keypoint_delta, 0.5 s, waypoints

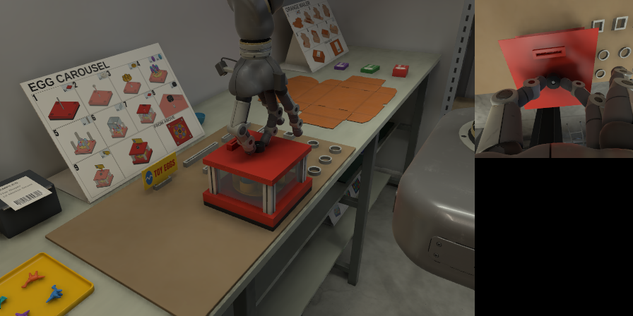R 27 362 736, 1 100 0, 70 -1 71, 24, tips 0 -26 176, 30 108 170, 0 21 177, -30 95 176. Base. Camera 1314, -2 48 88, 100 4 0

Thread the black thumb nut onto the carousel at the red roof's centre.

R500501500504500537500500457t500509497i500501500m500486495r500500500 B500500500
